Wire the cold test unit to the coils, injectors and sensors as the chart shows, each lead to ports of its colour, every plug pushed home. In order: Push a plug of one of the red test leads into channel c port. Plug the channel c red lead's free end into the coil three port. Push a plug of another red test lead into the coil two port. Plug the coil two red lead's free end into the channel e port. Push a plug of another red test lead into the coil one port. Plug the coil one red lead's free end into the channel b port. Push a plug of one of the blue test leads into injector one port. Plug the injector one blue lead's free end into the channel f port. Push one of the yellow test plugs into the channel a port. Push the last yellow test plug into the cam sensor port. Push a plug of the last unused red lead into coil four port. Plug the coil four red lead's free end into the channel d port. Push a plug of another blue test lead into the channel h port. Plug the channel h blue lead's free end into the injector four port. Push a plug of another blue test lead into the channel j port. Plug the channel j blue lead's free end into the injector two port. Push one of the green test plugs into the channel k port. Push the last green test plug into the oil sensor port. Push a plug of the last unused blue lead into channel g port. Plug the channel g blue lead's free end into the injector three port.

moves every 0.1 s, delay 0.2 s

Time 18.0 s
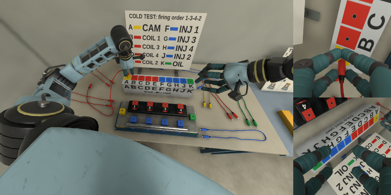C558 R554575319452576544428437529030t519477631i519523631m481523631r481477631e619556232 L476603363492597522511523403000t519504630i519493631m481487631r481512631e417575324 E525558

L536491502486510512500e548459524
L529493502488508510500e541467516
L522495501491506507500e531477509
L513497500e520486505
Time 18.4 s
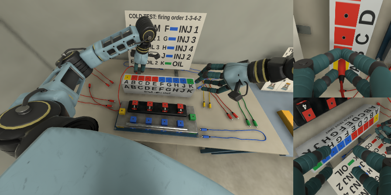C558 R554575319451576544428437529030t519477631i519523631m481523631r481477631e619556232 L489600364477597507495506400000t519504630i519493631m481487631r481512631e434562333 E525558

L505498500498502501500e510494502
hold
hold
L500500499
